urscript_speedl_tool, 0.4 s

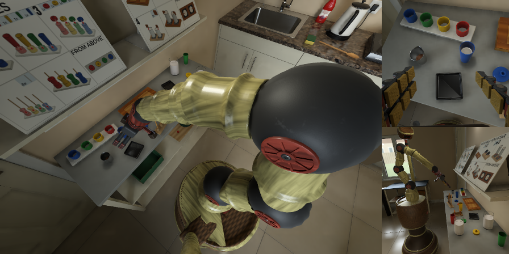R -298 604 329, -56 82 12, 33 9 94, 101. Base. Camera 778, 0 85 52, 100 0 0

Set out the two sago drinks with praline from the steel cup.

speedl(in_tool([-0.046, 0.008, 0.066, 0.00, 0.00, 0.00]), a=5)
rq_move(59)
set_base([0.000, 0.000, 0.000])
